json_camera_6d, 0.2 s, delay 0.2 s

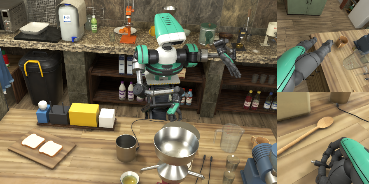R 263 210 1868, 33 93 17, -82 38 -44, 0, tips 18 35 106, 20 56 108, 7 44 69, -10 40 61, -21 40 55. L 581 -134 1875, -42 86 -29, -90 -43 1, 48, tips 69 -87 87, 34 -144 97, 5 -157 98, -23 -148 94, -49 -123 83. Base. Camera 1209, 3 -84 -54
{"right": {"position": [0.263, 0.210, 1.868], "rotation": [0.470, -0.008, -0.883, -0.817, 0.375, -0.438], "gripper": 0.000, "thumb": [0.018, 0.035, 0.106], "index": [0.020, 0.056, 0.108], "middle": [0.007, 0.044, 0.069], "ring": [-0.010, 0.040, 0.061], "little": [-0.021, 0.040, 0.055]}, "left": {"position": [0.581, -0.134, 1.875], "rotation": [0.120, -0.263, -0.957, -0.900, -0.435, 0.006], "gripper": 0.048, "thumb": [0.069, -0.087, 0.087], "index": [0.034, -0.144, 0.097], "middle": [0.005, -0.157, 0.098], "ring": [-0.023, -0.148, 0.094], "little": [-0.049, -0.123, 0.083]}, "base": [0.000, 0.000, 0.000]}

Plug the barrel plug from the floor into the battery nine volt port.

{"right": {"position": [0.174, 0.163, 1.878], "rotation": [0.287, -0.039, -0.957, -0.837, 0.476, -0.271], "gripper": 0.000, "thumb": [0.020, 0.053, 0.096], "index": [0.022, 0.039, 0.097], "middle": [0.007, 0.044, 0.064], "ring": [-0.010, 0.041, 0.057], "little": [-0.021, 0.041, 0.052]}, "left": {"position": [0.580, -0.134, 1.875], "rotation": [0.120, -0.262, -0.958, -0.902, -0.432, 0.005], "gripper": 0.048, "thumb": [0.069, -0.087, 0.087], "index": [0.034, -0.146, 0.093], "middle": [0.005, -0.157, 0.098], "ring": [-0.023, -0.148, 0.094], "little": [-0.049, -0.124, 0.082]}, "base": [0.000, 0.000, 0.000]}
